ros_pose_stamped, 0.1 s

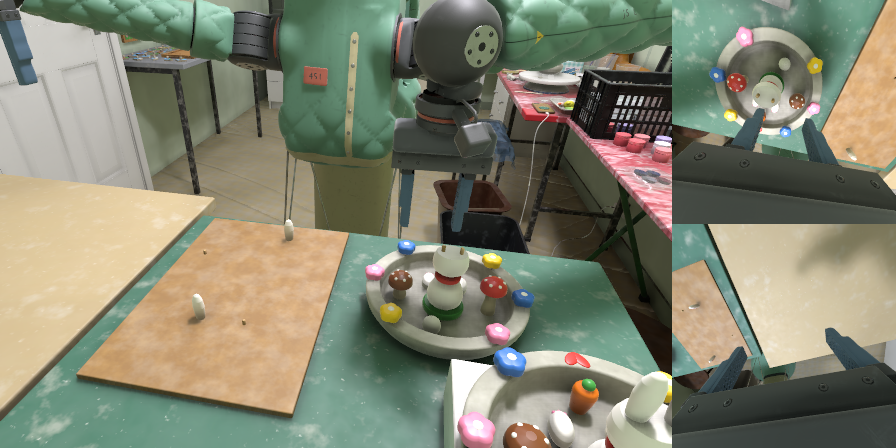R 754 -301 296, 0 0 -100, 0 -100 0, 110. L 708 278 142, 1 0 -100, 10 -99 0, 54. Camera 1185 274 406, -83 -21 -51, -25 97 1
right_pose: {position: {x: 0.7542, y: -0.3013, z: 0.2962}, orientation: {x: 1.000, y: 0.000, z: -0.001, w: 0.001}}
right_gripper: {position: 0.1100}
left_pose: {position: {x: 0.7076, y: 0.2780, z: 0.1419}, orientation: {x: 0.999, y: 0.051, z: 0.002, w: 0.001}}
left_gripper: {position: 0.0539}

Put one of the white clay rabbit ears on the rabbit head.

right_pose: {position: {x: 0.7547, y: -0.3012, z: 0.2960}, orientation: {x: 1.000, y: 0.000, z: -0.001, w: 0.001}}
left_pose: {position: {x: 0.6902, y: 0.2349, z: 0.1287}, orientation: {x: 0.994, y: 0.111, z: 0.002, w: 0.001}}
left_gripper: {position: 0.0306}
